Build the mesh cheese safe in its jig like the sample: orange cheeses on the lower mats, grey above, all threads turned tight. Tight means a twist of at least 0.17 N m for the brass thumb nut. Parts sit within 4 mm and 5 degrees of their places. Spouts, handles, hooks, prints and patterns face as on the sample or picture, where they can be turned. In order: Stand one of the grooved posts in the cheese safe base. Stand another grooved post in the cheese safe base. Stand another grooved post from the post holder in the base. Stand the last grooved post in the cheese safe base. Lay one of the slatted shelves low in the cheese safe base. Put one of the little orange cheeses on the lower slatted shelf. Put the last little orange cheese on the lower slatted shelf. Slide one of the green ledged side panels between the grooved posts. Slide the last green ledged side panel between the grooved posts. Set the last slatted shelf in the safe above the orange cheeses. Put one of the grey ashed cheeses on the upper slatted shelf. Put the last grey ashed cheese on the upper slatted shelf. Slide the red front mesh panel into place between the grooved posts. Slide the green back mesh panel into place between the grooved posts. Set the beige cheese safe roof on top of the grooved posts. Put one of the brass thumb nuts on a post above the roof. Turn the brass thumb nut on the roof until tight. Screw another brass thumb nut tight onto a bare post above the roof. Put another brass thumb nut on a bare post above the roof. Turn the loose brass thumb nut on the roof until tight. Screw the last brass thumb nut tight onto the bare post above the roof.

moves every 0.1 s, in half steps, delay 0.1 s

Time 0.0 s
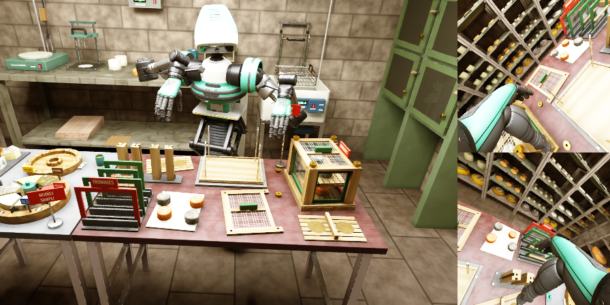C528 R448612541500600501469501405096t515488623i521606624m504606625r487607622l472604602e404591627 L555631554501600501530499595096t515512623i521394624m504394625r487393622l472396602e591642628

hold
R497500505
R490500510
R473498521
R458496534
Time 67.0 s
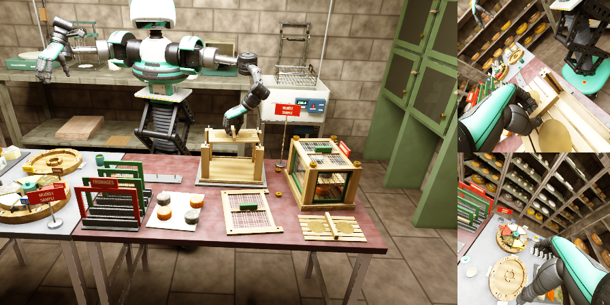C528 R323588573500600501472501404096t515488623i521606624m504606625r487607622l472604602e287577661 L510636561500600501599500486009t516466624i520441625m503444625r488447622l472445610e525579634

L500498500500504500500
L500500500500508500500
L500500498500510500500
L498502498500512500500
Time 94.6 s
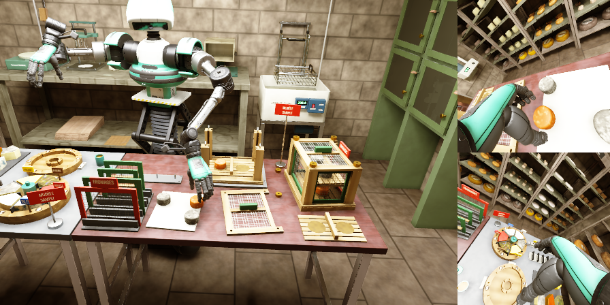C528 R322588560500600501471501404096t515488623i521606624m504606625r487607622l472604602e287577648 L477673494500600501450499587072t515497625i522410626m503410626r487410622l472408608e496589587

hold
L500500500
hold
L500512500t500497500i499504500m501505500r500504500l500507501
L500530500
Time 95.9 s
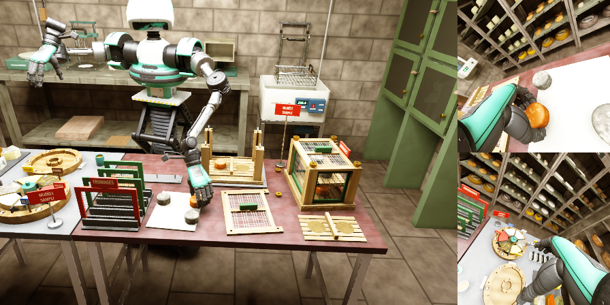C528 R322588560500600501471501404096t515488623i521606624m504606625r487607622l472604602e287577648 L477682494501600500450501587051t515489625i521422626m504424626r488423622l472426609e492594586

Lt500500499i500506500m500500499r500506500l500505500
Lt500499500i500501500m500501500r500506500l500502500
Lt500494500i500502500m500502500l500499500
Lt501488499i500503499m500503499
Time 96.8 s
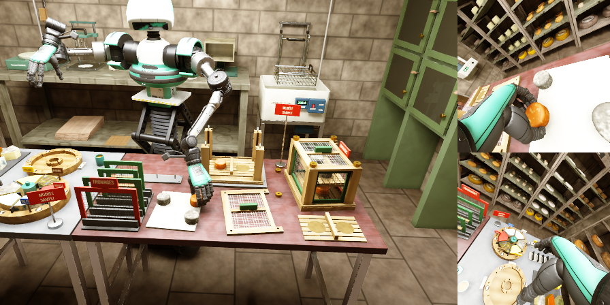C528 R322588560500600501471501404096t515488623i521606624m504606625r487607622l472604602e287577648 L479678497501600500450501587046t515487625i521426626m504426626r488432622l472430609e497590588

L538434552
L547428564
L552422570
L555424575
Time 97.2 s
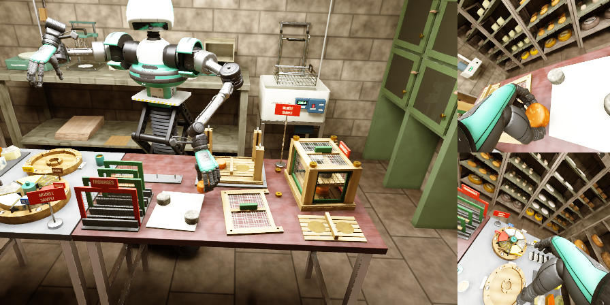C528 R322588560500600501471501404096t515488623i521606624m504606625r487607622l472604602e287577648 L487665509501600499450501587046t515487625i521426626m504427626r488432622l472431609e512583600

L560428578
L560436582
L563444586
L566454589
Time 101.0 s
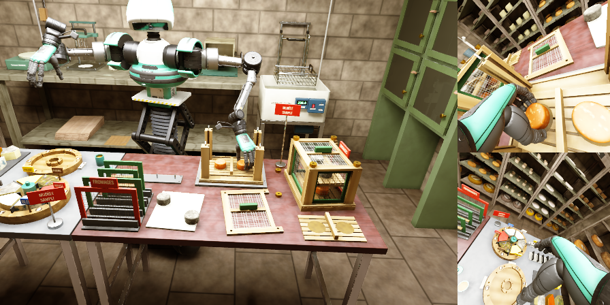C528 R322588560500600501471501404096t515488623i521606624m504606625r487607622l472604602e287577648 L524677560501600500451500587065t515495625i521415626m504416626r488420622l472417609e532582650

Lr500491500
hold
Lt500499500
L498494500l501500500
L493486497
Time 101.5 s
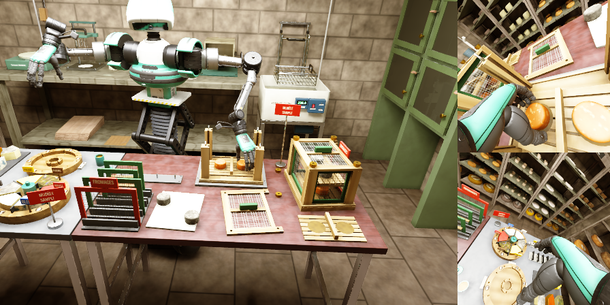C528 R322588560500600501471501404096t515488623i521606624m504606625r487607622l472604602e287577648 L524677560501600500451500587068t515495625i521412626m504411626r488411622l472409608e532582650

L484472493500502500500
L471456489500504500500
L456438482500508500500
L445424476500510500500
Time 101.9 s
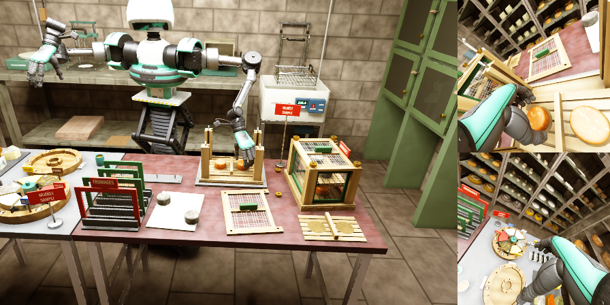C528 R322588560500600501471501404096t515488623i521606624m504606625r487607622l472604602e287577648 L520670558501600500452500588068t515495625i521412626m504411626r488411622l473409608e532581651

L434418472500510500500e501502494
L427416469500510500500
L425418467500512500500
L423420468500512502500
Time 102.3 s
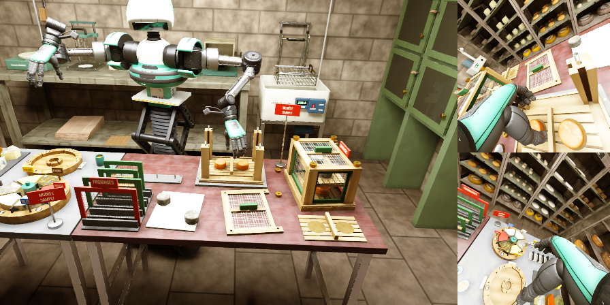C528 R322588560500600501471501404096t515488623i521606624m504606625r487607622l472604602e287577648 L507654552501600500459501591068t515495625i521412626m504411626r488411622l473409608e532581648

L420424466500512502500
L418430465500512500500
L413446461500514500500
L407462459500514500500
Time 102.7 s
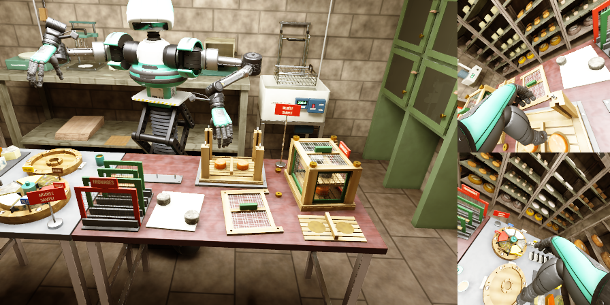C528 R322588560500600501471501404096t515488623i521606624m504606625r487607622l472604602e287577648 L490639545501600500467500594068t515495625i521412626m504411626r488411622l473409608e531580636

L400478456500516500500
L396490457500516500500
L394498455500516500500
L394502455498516500500e452486407
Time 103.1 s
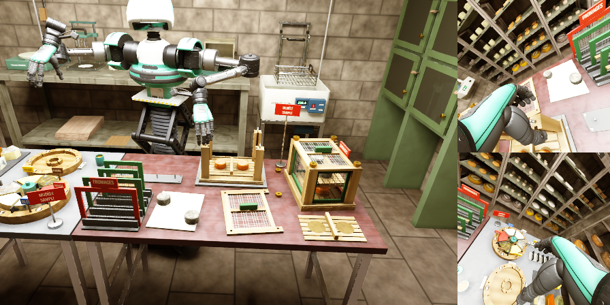C528 R322588560500600501471501404096t515488623i521606624m504606625r487607622l472604602e287577648 L470635536501600500477500597068t515495625i521412626m504411626r488411622l473409608e524579617

L394504455498516500500
L394502455498516500500
L394506455500516502500
L394504455500516502500
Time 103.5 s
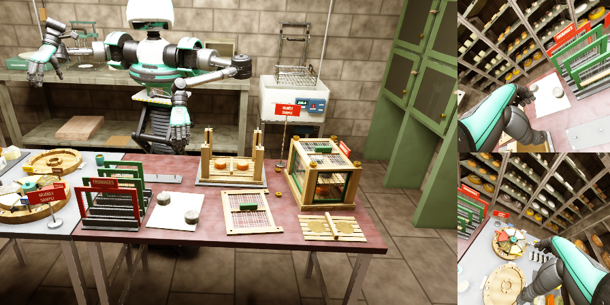C528 R322588560500600501471501404096t515488623i521606624m504606625r487607622l472604602e287577648 L446636525501600500490500599068t515495625i521412626m504411626r488411622l473409608e512577599

L394504455500516500500e422494431
L394504455498516500500e419494438
L396506455498516500500e414496445
L398510456498516500500
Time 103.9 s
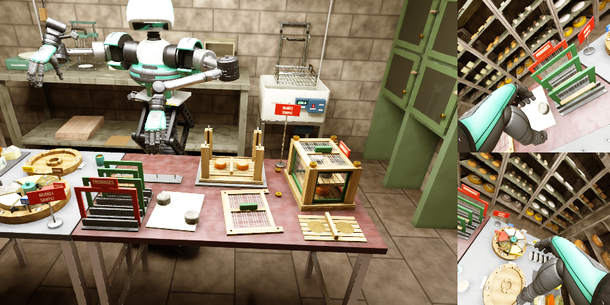C528 R322588560500600501471501404096t515488623i521606624m504606625r487607622l472604602e287577648 L427637517501600501500499600068t515495625i521412626m504411626r488411622l473409608e495576586

L407512461498514500500
L420518466498512500500
L440514473498510500500
L462510481
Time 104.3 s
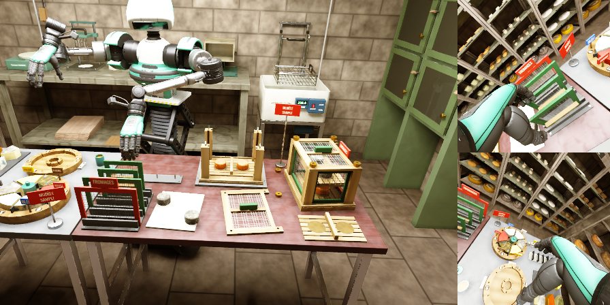C528 R322588560500600501471501404096t515488623i521606624m504606625r487607622l472604602e287576648 L407640508501600500510500599068t515495625i521412626m504411626r488411622l473409608e480578579

L482506491500504502500
L493502497
hold
hold
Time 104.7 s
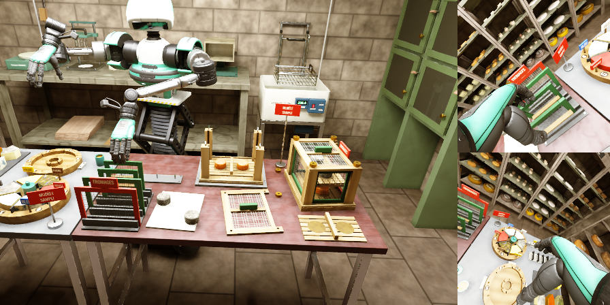C528 R322588560500600501471501404096t515488623i521606624m504606625r487607622l472604602e287576648 L405641507500600501512499599068t515495625i521412626m504411626r488411622l473409608e478579579

hold
Lt500498500i500502500m500503500r500502500l500505501
Lt500492500i500507500m500508500r500507500l500511501
Lt500489500i500511500m500512500r500511500l500513500
Lt500489500i500511500m500512500r500512500l500511500
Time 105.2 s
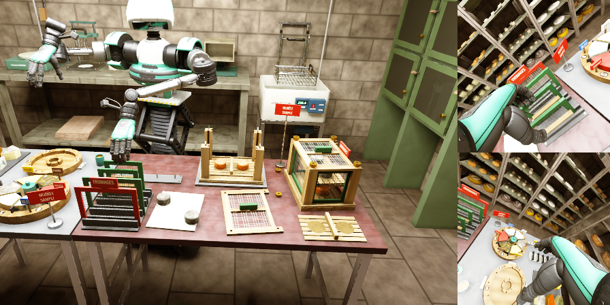C528 R322588560500600501471501404096t515488623i521606624m504606625r487607622l472604602e287576648 L405641507500600500512500599050t515486625i521420626m504421626r488420622l473422609e478579579

Lt500490500i500512500m500513500r500512500l500509500
Lt500490500i500506500m500506500r500506499l500505500
Lt500497500i500506500m500505500r500505499l500503500
Lt500496500r500503500
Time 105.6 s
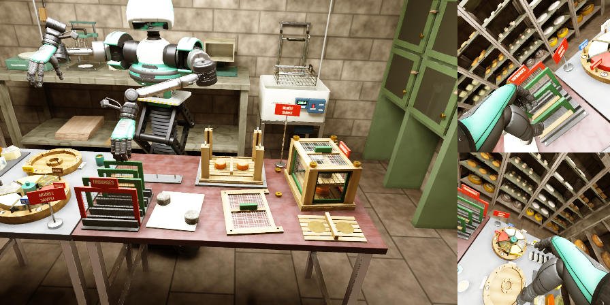C528 R322588560500600501471501404096t515488623i521606624m504606625r487607622l472604602e287576648 L405641507500600500512500599032t515477625i521429626m504430626r488429621l473429609e478579579

Lt500498499i500504499m500503499
Lt501492499i499505499m500503499
L500502500t500499500i499500500m500500499
L500516502i500498500
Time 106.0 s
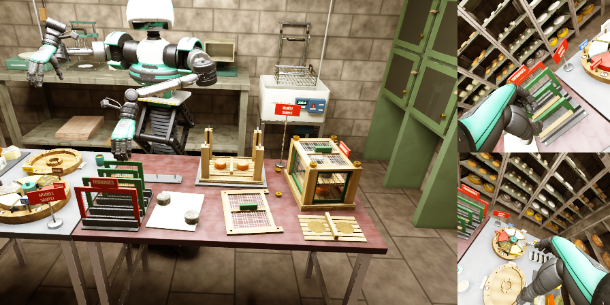C528 R322588560500600501471501404096t515488623i521606624m504606625r487607622l472604602e287576648 L405641507500600500512500599023t515472624i521434625m504433625r488431622l473429609e478579579

L499530504
L498540502
L500538500e491510498
L500524500
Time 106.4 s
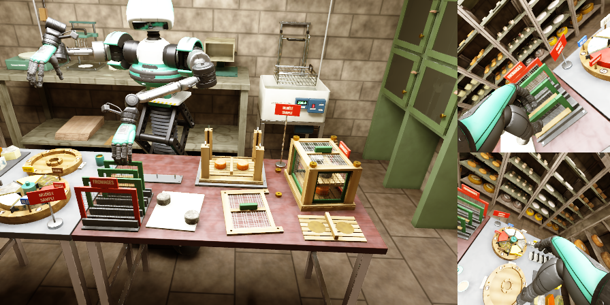C528 R322588560500600501471501404096t515488623i521606624m504606625r487607622l472604602e287576648 L405648507500600501512499599028t515475624i521431625m504432625r488431622l473429609e477581579

hold
L500500502
hold
hold
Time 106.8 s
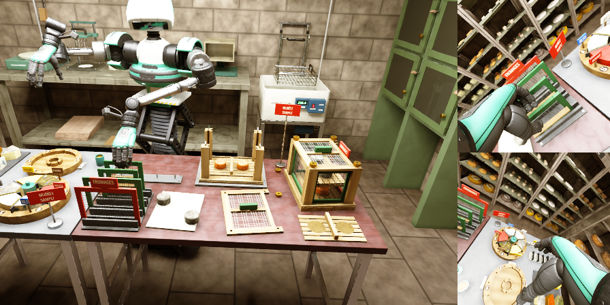C528 R322588560500600501471501404096t515488623i521606624m504606625r487607622l472604602e287576648 L405649507500600500512500599028t515475624i521431625m504432625r488431622l473429609e477581579

L500500500
Lt500497500i500501500m500502500r500503500l500502500
Lt500495500i500504500m500504500r500506500l500505500
Lt500495500
Lt500495500i500504500m500504500r500506500l500505500
Lt500496500i500504500m500504500r500506500l500505500
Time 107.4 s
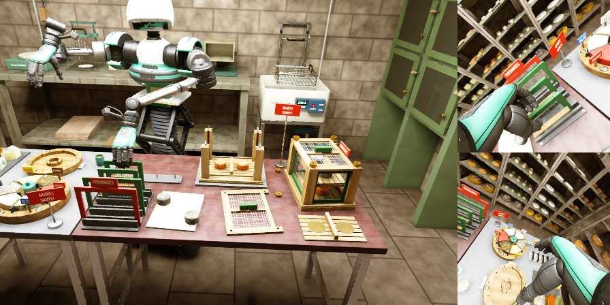C528 R322588560500600501471501404096t515488623i521606624m504606625r487607622l472604602e287576648 L405650507500600500512500599019t515470624i521435625m504436625r488437622l473434609e477581579

Lt500496500i500504500m500504500r500506500l500505500
Lt500496500i500504500m500504500r500506500l500505500
Lt500496500i500504500m500504500r500506500l500506500
Lt500495500i500504500m500504500r500506500l500506500
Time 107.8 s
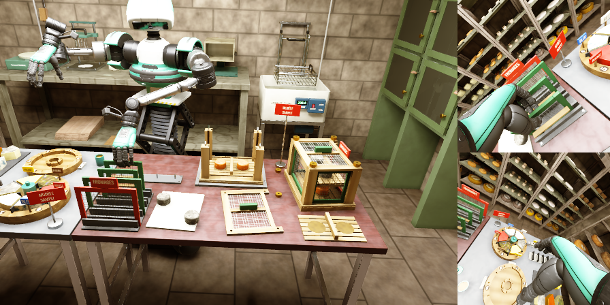C528 R322588560500600501471501404096t515488623i521606624m504606625r487607622l472604602e287576648 L405650507500600500512500599009t515465625i521440625m504441625r488444622l472440609e477581579

Lt500495500i500504500m500504500l500506500
Lt500500499i500504500m500504500r500501499
Lt500500499i500499500m500505500
Lt500494499i500501500m501500500r500502499
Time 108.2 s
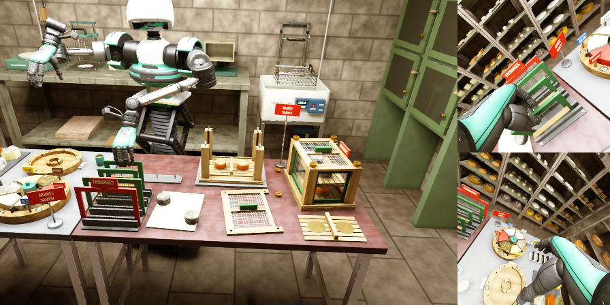C528 R322588560500600501471501404096t515488623i521606624m504606625r487607622l472604602e287576648 L405649507500600500512500599005t515465625i521443626m504445625r487447622l472447610e477581579

Lt501486497i500504499
Lt501482495i499507498m500501499
Lt501483494i499508497m500504498r501504498
L500498500
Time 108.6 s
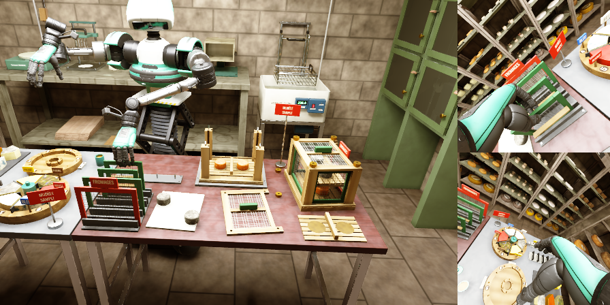C528 R322588560500600501471501404096t515488623i521606624m504606625r487607622l472604602e287576648 L405649507500600500512500599003t515462625i521443626m504444626r487447622l472447609e477581579

L500492500
L500482500
L502460500
L505440503498498500500
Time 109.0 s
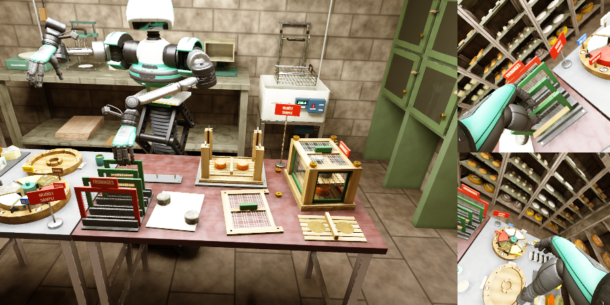C528 R322588560500600501471501404096t515488623i521606624m504606625r487607622l472604602e287577648 L405646507500600501512499599003t515462625i521443626m504444625r487447622l472447609e477580579

L516420507498494500500
L529410511500490500500
L546408518500484500500e541460515
L562412525500480500500e551460521
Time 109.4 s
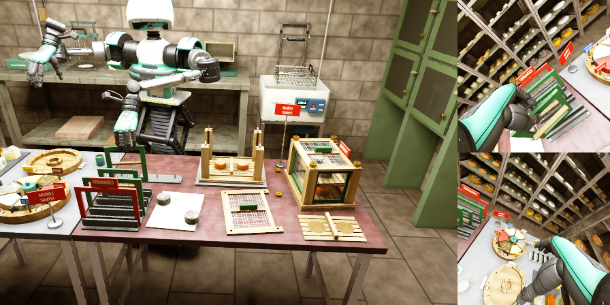C528 R322588560500600501471501404096t515488623i521606624m504606625r487607622l472604602e287577648 L410629509500600499506501600003t516461625i521442626m504445625r488448621l472447609e484574581

L579422530502474500500e556466526
L588424532500470500500e561472531
L595432537500468500500e562478537
L595436539502468500500t499486495i500510496r500501499e560482539
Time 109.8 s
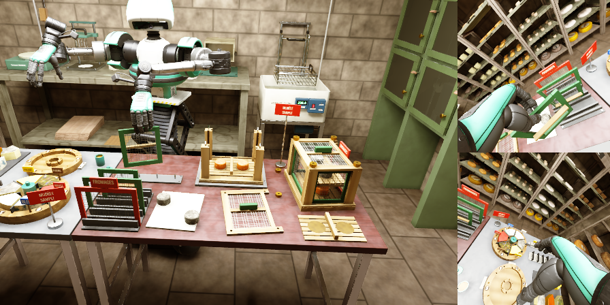C528 R322588560500600501471501404096t515488623i521606624m504606625r487607622l472604602e287577648 L427614516500600499486501599003t516461625i521442626m504445625r488449621l472447609e496568587

L594434535502468500500
L596434535502468498500
L596436537500468498500
L597436539500468500500
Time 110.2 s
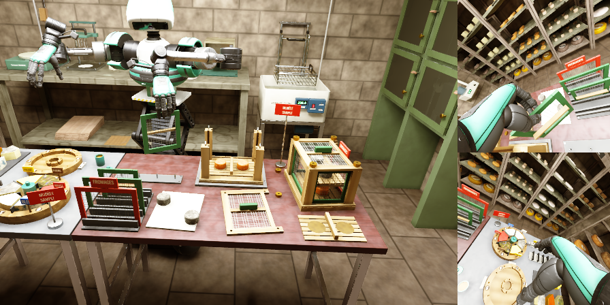C528 R322588560500600501471501404096t515488623i521606624m504606625r487607622l472604602e287577648 L446601524500600499465501594003t516462625i521442625m504445625r487448621l472447609e507566596

L599442538500468500500
L603452538502466500500
L605466539502464500500
L607480541502464500500
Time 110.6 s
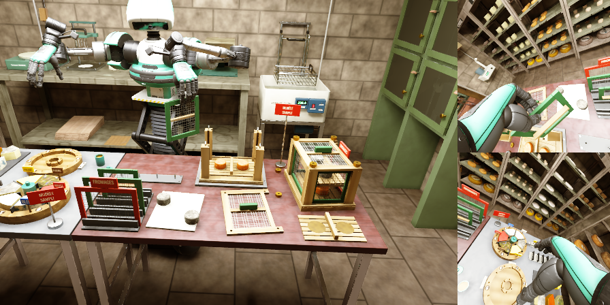C528 R322588560500600501471501404096t515488623i521606624m504606625r487607622l472604602e287577648 L469591533499600498441501581003t516462625i521442625m504445625r487448621l472447609e516567605

L612496542500464498500
L614506542500462498500
L614514542500462498500
L612520542502462500500
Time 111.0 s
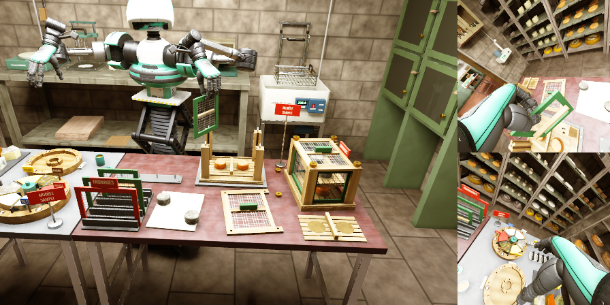C528 R322588560500600501471501404096t515488623i521606624m504606625r487607622l472604602e287577648 L488592541500600498425502566003t516462625i521443625m504445625r487448621l472447609e524572617

L610524542502462500500
L610526542500462500500
L610526542500464498500e520532563
Re502504498 L610526542500464498500e515534556
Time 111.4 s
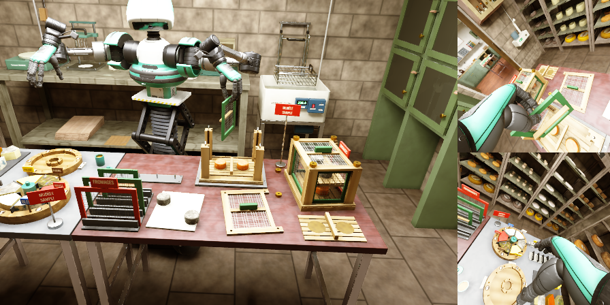C528 R322588560500600501471501404096t515488623i521606624m504606625r487607622l472604602e287577648 L511597550501600498410501544003t516462625i521443625m504445625r487448621l472447609e529578630

L607526541500464498500
L603522540500464498500
L592524536502468498500
L577518530500474500500
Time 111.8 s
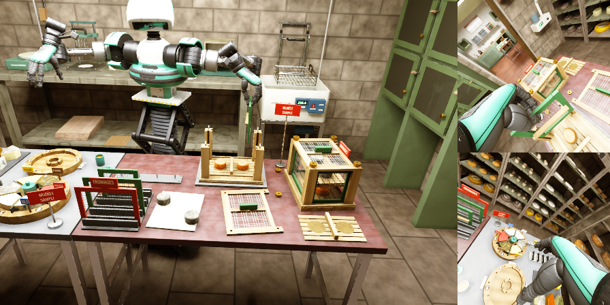C528 R322588560500600501471501404096t515488623i521606624m504606625r487607622l472604602e287577648 L531602558502600499402502521003t516462625i521443625m504445625r487448621l472447609e531584640

L555512520500482500500
L533506512500488498500
L515502505
hold
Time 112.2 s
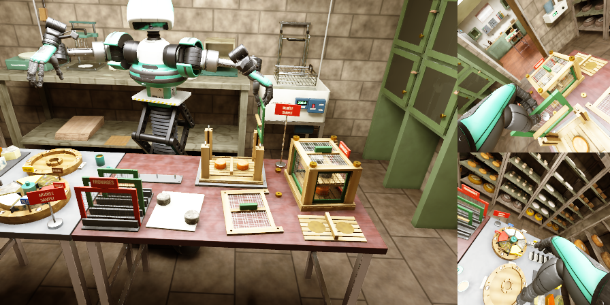C528 R322588560500600501471501404096t515488623i521606624m504606625r487607622l472604602e287577648 L539604561502600499401502512003t516462625i521443625m504445625r487448621l472447609e531585643

hold
hold
L496500501500504500500
L494504501500508500500
L493506503500512500500
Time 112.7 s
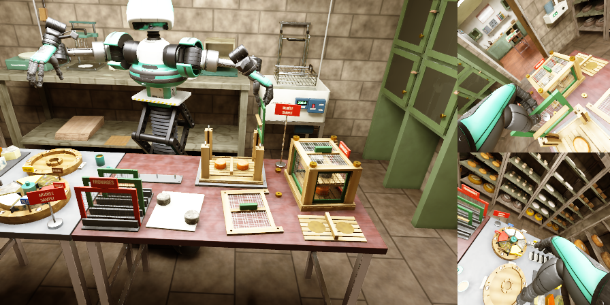C528 R322588560500600501471501404096t515488623i521606624m504606625r487607622l472604602e287577648 L539605561502600499401503515003t516462625i521443625m504445625r487448621l472447609e531585644

L493506503500512500500
hold
hold
hold
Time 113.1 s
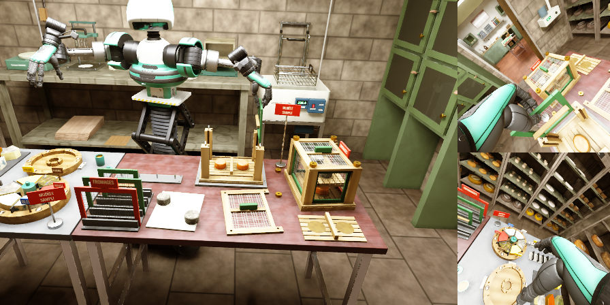C528 R322588560500600501471501404096t515488623i521606624m504606625r487607622l472604602e287577648 L538605562502600498402503520003t516462625i521443625m504445625r487448621l472447609e531585646

L500504500
L500508500
L500514500t498486495i499509497m500504498
L500516500
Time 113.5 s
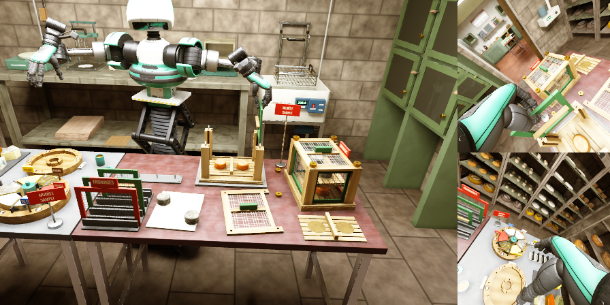C528 R322588560500600501471501404096t515488623i521606624m504606625r487607622l472604602e287577648 L538607562502600498402503519003t516461625i521442626m504445625r487448621l472447609e531585646

L500512500e498510500
Le500506502
hold
L498502502
